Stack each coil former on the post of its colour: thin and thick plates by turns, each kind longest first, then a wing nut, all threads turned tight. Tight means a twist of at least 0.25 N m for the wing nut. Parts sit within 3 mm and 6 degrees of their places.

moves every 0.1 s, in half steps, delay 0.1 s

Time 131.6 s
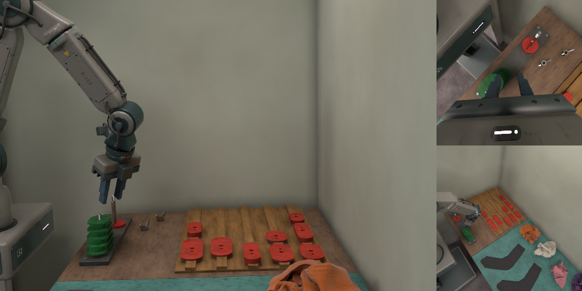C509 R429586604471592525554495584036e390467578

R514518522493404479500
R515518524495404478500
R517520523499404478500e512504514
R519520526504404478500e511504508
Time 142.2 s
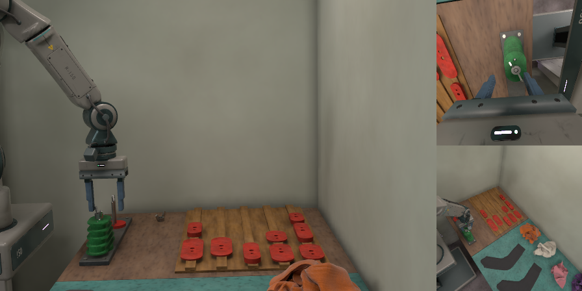C509 R430590595500600500400500501062e382465567

R552500483502490499500
R540500460502492499500
R515500447499492498500
R490500447499490498500
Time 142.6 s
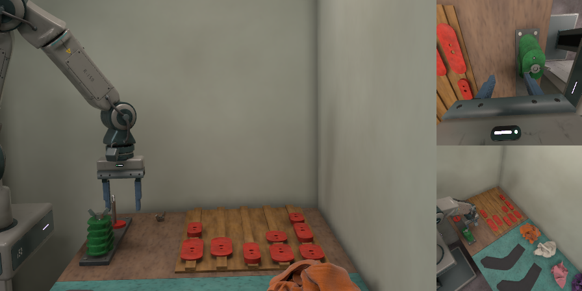C509 R439590590500600500400500495062e386467562

R462500459499490498500
R446500479500490500500
R443500508500490500500
R449500532500490500500
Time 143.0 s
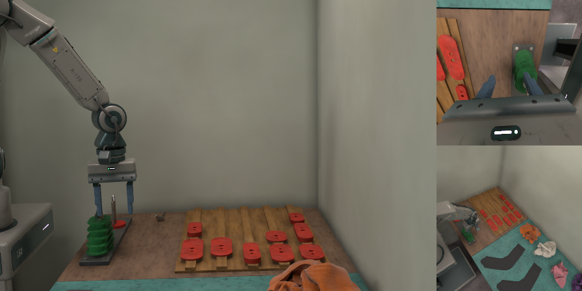C509 R432590584500600500401500488061e377464564

R468500551500492500500
R494500560501492502500
R523500556501490502500
R544502540501490502500
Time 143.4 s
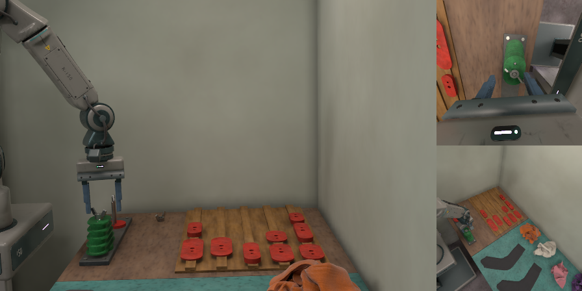C509 R427590594500600500402500482062e379464567

R555502514500492500500
R558500490500492500500
R542500464500492500500
R520500448502490499500
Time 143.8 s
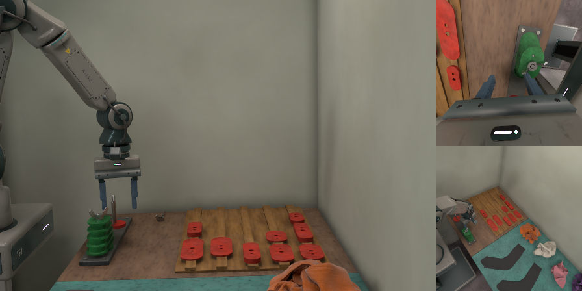C509 R438590595499600500403499475062e387468562

R491500446501490497500
R468500456499490498500e462488488
R448500478500490500500
R442500502500490500500
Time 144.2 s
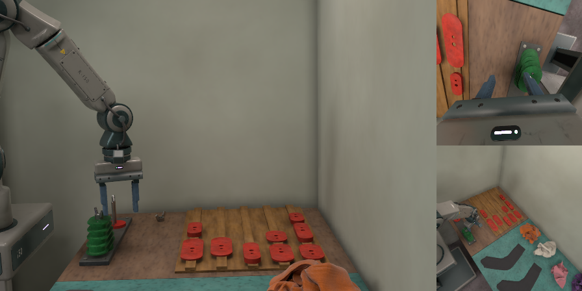C509 R435590586500600500405500469061e381466559

R446500526498492501500
R462500548498492501500
R490500558501490502500
R515500558501490502500
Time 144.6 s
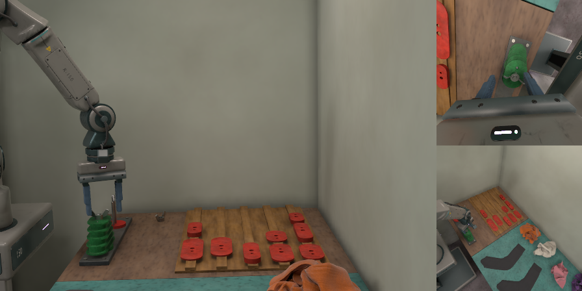C509 R426590592500600500407500463062e378464565

R540502542500492500500
R554502521500492500500
R555500493502490499500
R546500467502490499500
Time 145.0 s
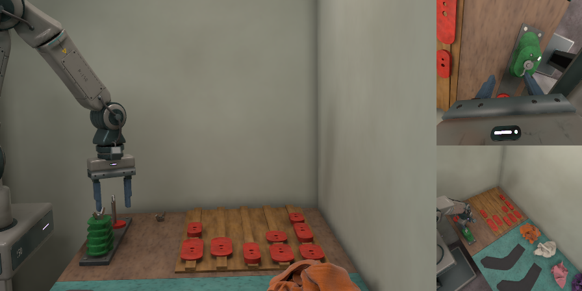C509 R434591599500600500410500456062e388468562

R519500451500492500500
R498500449500492500500
R491500466499494498500
hold
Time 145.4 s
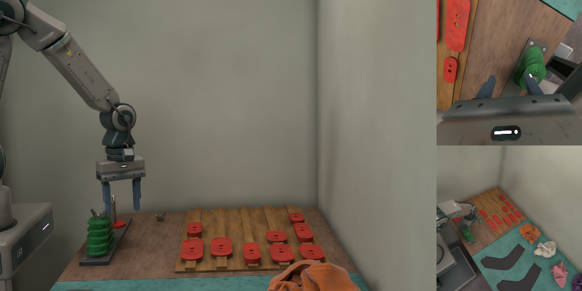C509 R437591590500600500413500451062e386468558

hold
hold
R499490498
R497482499
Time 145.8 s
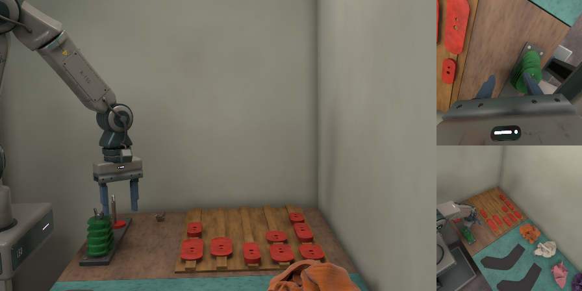C509 R437591589500600500413500451062e385468558

R484476500
R465476498
R446486497
R442502497
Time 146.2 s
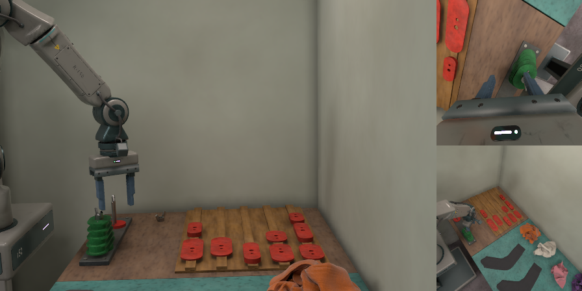C509 R432586589500600500413500451062e375464563

R456522498
R475536500
R489536501
R497526499
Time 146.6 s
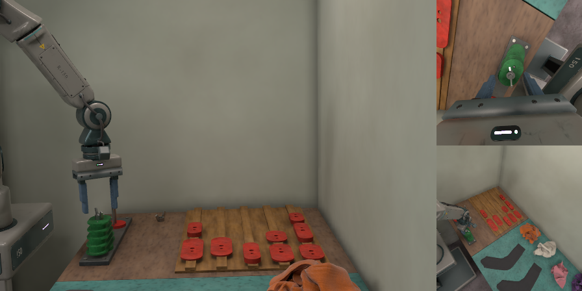C509 R424591589500600500413500450062e376464564

R499514498
hold
R500500500
R501498502500500500460
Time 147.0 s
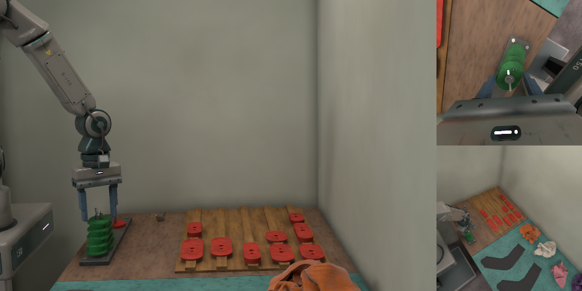C509 R424594589500600500413500450062e378465563

R500500500500500500460
R500500500500500500460
R500500500500500500488
hold
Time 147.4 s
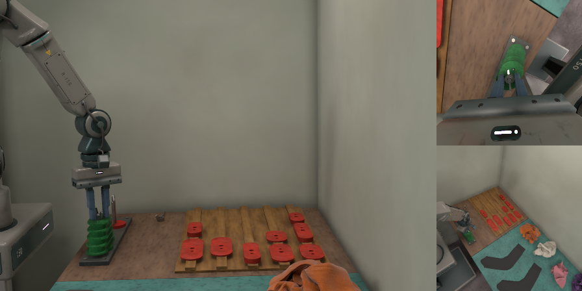C509 R424594589500600500413500450020e378465563

hold
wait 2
R503500501500542500500
R503500501500584500500
R503500501500604500500
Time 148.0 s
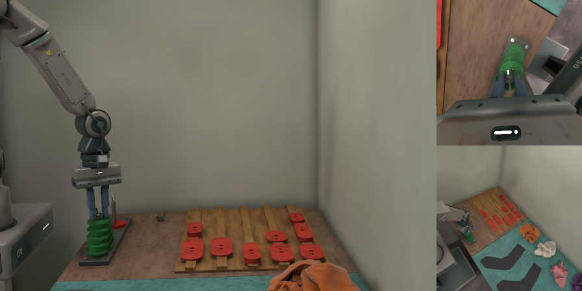C509 R424594589500600500405500468020e378464566

R503500501500602500500
R503500501500590500500
R503500501500578500500
R503500501500570500500
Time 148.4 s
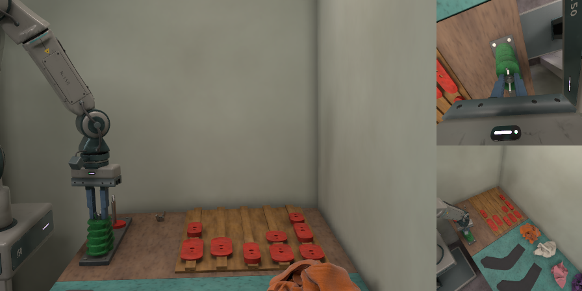C509 R424594589500600500406500534020e377463571

R503500501500568500500
R503500501500568500500
R503500501500568500500
R502500499500568500500
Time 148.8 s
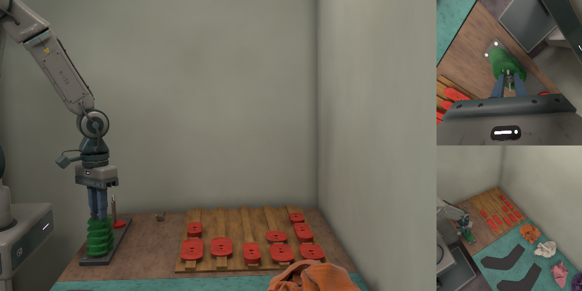C509 R424594589500600500432500574020e376462574

R501500497500568500500
R499500498501568502500
R500500500501568502500
R500500500500568500500
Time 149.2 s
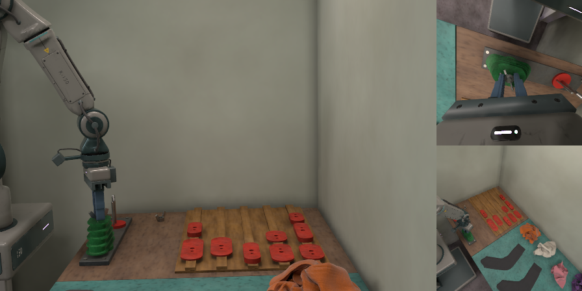C509 R424594589500600500474500597020e376462576

R500500500498568501500
R500500500500568500500
R500500500500568500500
R500500500500568500500
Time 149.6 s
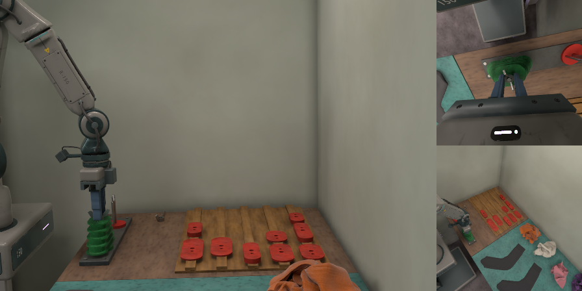C509 R424594589500600500522500597020e376462578

R500500500501568502500e502500499
R500500500500568500500
R500500500500568500500
R500500500500568500500
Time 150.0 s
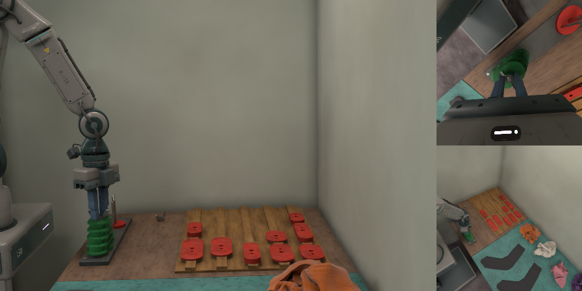C509 R424594589500600500565500576020e376462579

R501500502500570500500
R501500502500570500500
R501500502500568500500
R501502502502568499500
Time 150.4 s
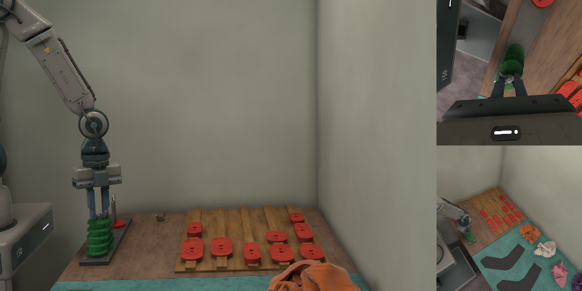C509 R424594589500600499593501537020e376462580

R503502501502568499500
R503502501500568500500
R503502501500566500500
R503502501500552500500
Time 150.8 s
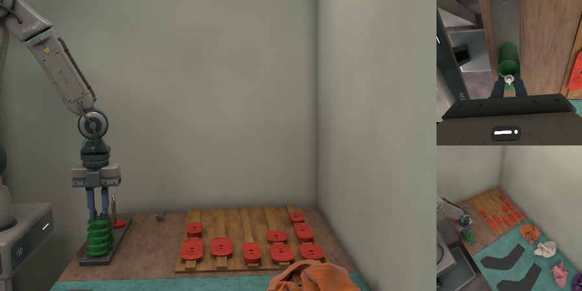C509 R424594589499600500600501491020e376462581

R503502501502536499500
R503502501501526497500
R503502501501524497500
R503502501500526500500
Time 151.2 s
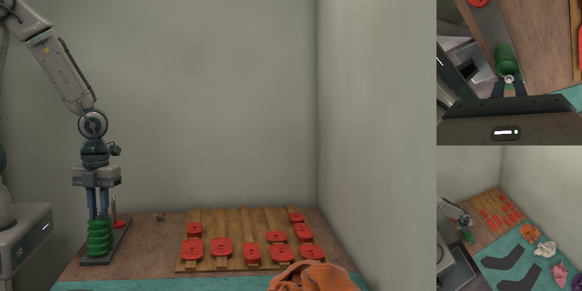C509 R424594589500600500594500467020e376462581

R503502501500526500500
R503502501500524500500
R503502501501524497500
R503502501501524497500
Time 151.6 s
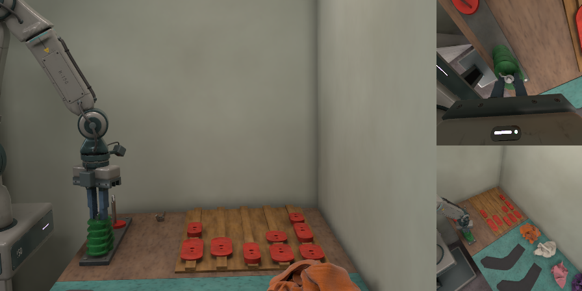C509 R424594589499600500588501452020e376462582

R503502501500526500500
R503502501500526500500
R503502501500524500500
R503502501499524498500
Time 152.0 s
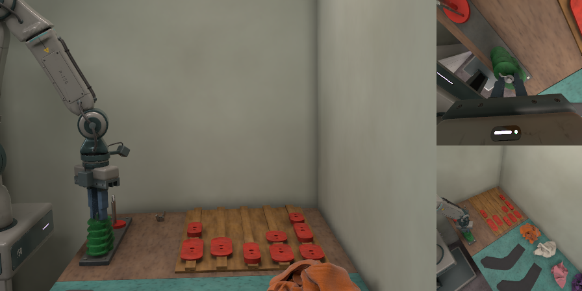C509 R424594589499600500579500439020e376462582

R503502501499526498500
R503502501499526498500
R503502501500526500500
R500500500500500500500
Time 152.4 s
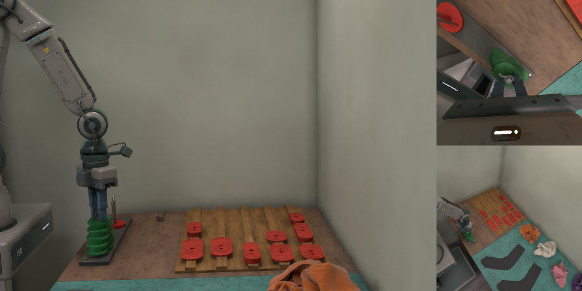C509 R424594589500600500570500428021e376462582

hold
hold
hold
hold
R500500500500504500522
